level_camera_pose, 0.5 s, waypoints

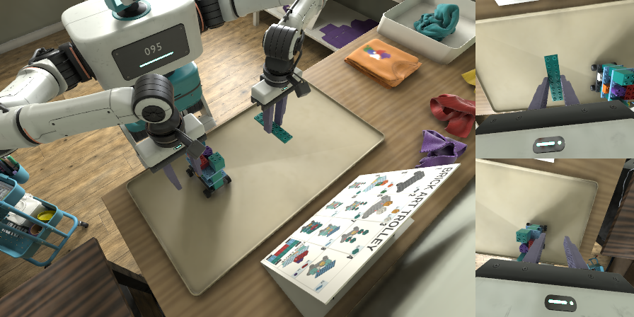R -148 556 309, 0 100 0, -78 0 -63, 48. L 75 587 492, 0 100 0, -76 0 -65, 31. Base. Camera 761, -4 84 54, 100 5 0
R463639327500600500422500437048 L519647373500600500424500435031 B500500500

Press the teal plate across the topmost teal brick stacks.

R453641315500600500422500437048 L490638365500600500423500437000
